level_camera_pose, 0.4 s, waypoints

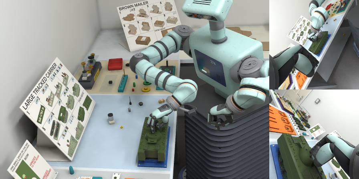R 5 819 1031, -33 93 -14, -87 -36 -35, 0, tips 18 37 68, 14 41 104, 5 36 62. L 220 716 893, 0 100 0, 88 0 -48, 0, tips 18 -37 68, 15 -41 105, 5 -37 62. Base. Camera 919, -4 52 85, 100 9 0
R501705508467593486413464465000t500500500i500500500m500500500 L555679473500600500588500452000t500500500i500500500m500500500 B500500500

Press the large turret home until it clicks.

R501703508468594488413466465000t499500500i500499500 L554679473500600500588500452000t500500501 B500499500
